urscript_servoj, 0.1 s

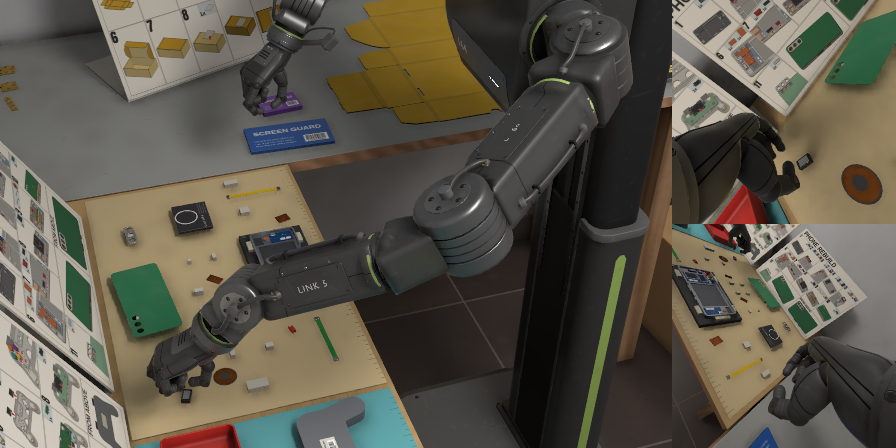R joints 95 86 -123 136 41 -41 48, 389 -268 128, 0 0 -100, 93 36 0, 7, tips 15 25 91, 15 54 91, 6 36 62, -8 34 55, -18 33 50. L joints 73 39 -104 66 69 -27 26, 644 234 31, 0 0 -100, -96 29 0, 7, tips 15 -25 91, 15 -54 91, 5 -36 62, -8 -34 56, -18 -33 50. Torso joints 817. Base. Camera 749 1248 1084, -24 -75 -61, -95 31 0
servoj([1.6644, 1.5053, -2.1551, 2.3671, 0.7142, -0.7195, 0.8421]) # right
rq_move(232) # right
set_thumb([0.015, 0.025, 0.091]) # right
set_index([0.015, 0.054, 0.091]) # right
set_middle([0.006, 0.036, 0.062]) # right
set_ring([-0.008, 0.034, 0.055]) # right
set_little([-0.018, 0.033, 0.050]) # right
servoj([1.2764, 0.6736, -1.8083, 1.1602, 1.2089, -0.4746, 0.4591]) # left
rq_move(232) # left
set_thumb([0.015, -0.025, 0.091]) # left
set_index([0.015, -0.054, 0.091]) # left
set_middle([0.005, -0.036, 0.062]) # left
set_ring([-0.008, -0.034, 0.056]) # left
set_little([-0.018, -0.033, 0.050]) # left
set_torso([0.817])
set_base([0.000, 0.000, 0.0000])

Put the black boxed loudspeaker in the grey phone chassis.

set_ring([-0.008, 0.033, 0.055]) # right
set_little([-0.018, 0.032, 0.049]) # right
servoj([1.2508, 0.6486, -1.8079, 1.1351, 1.1813, -0.4579, 0.4826]) # left
rq_move(230) # left
set_thumb([0.015, -0.025, 0.090]) # left
set_base([0.000, 0.000, 0.0001])
